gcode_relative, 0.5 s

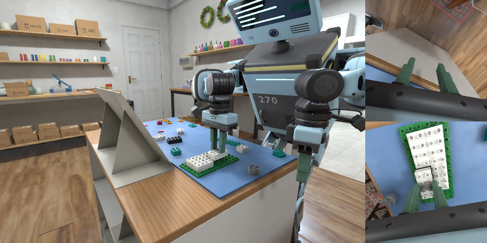R 573 30 67, 0 -1 -100, -2 -100 1, 25. L 538 272 68, 1 0 -100, 97 23 1, 45. Base. Camera 1013 414 304, -59 -77 -24, -79 61 -2

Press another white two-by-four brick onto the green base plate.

T1 G91 G1 X0.9 Y-1.4 Z-13.8 A0.0 B0.0 C0.0 S20.0
